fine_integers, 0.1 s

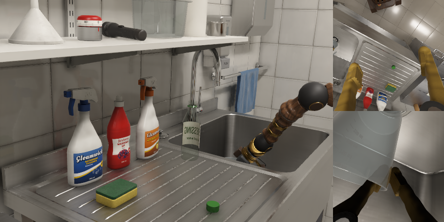R 510 -608 741, 47 -45 -76, 58 81 -12, 2. L 433 -7 1337, 0 0 -100, 0 100 0, 100. Camera 1030 750 1357, -18 -95 -25, -98 17 3
51046,-60761,74096,7049,23749,-4167,197,43340,-716,133659,-16,31398,-28,10000

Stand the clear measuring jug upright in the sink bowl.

51045,-60814,74269,7077,23823,-4155,0,43369,-784,133626,-13,31402,-17,10000
